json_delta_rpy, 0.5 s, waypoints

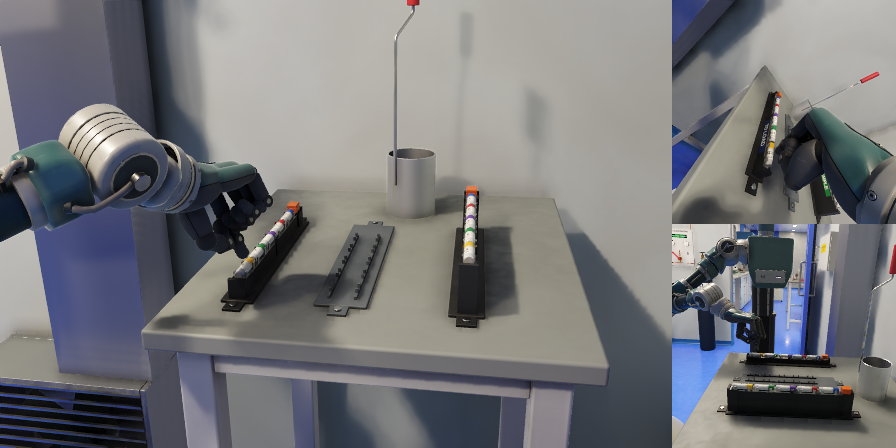R 487 -59 934, 38 25 -89, 15 93 33, 0, tips 21 44 81, 18 46 124, 6 44 75, -10 40 66, -22 38 60. Base. Camera 626 -780 1214, -4 94 -33, 100 4 -3

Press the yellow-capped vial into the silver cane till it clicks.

{"arm": {"position": {"x": -3.2, "y": -0.4, "z": -32.3}, "thumb": {"thumb_x": -0.1, "thumb_y": 0.3, "thumb_z": 0.1}, "index": {"index_x": -0.4, "index_y": 2.8, "index_z": 0.7}, "middle": {"middle_x": 0.2, "middle_y": -0.2, "middle_z": 0.0}, "ring": {"ring_x": 0.0, "ring_y": 0.0, "ring_z": -0.1}, "little": {"little_x": 0.4, "little_y": -0.1, "little_z": 0.6}}, "base": {"forward": 0.0, "left": 0.1, "turn_left": 0.0}}
